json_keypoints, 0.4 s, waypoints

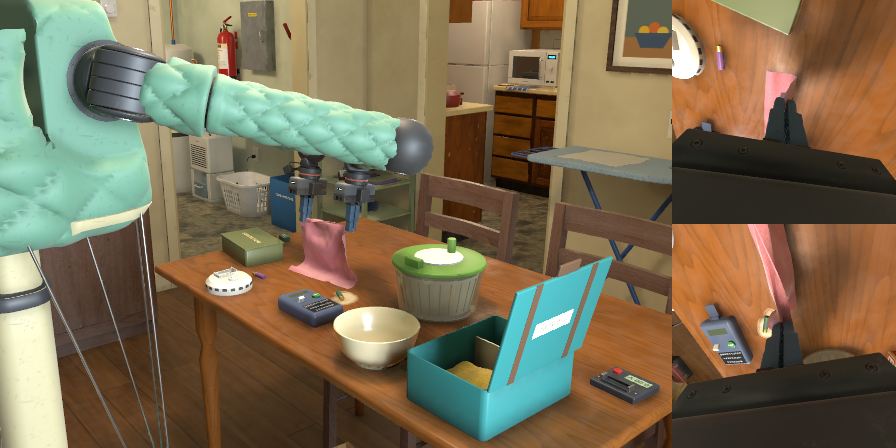R 750 -100 168, -16 0 -99, 99 -1 -16, 2. L 747 109 150, -16 1 -99, 99 -1 -16, 3. Base. Camera -450 -1499 720, 61 74 -28, 77 -64 -1
{"right": {"points": [768.4, -100.1, 286.6, 738.7, -99.7, 169.8, 760.7, -99.9, 166.3]}, "left": {"points": [766.3, 108.8, 268.4, 758.2, 109.4, 148.2, 735.8, 109.5, 151.8]}, "base": [0.0, 0.0, 0.000]}

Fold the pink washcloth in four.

{"right": {"points": [801.2, -101.0, 256.9, 768.3, -100.4, 140.9, 791.0, -100.6, 136.8]}, "left": {"points": [796.4, 108.5, 241.1, 785.0, 109.4, 121.1, 762.2, 109.5, 125.5]}, "base": [0.0, 0.1, 0.000]}
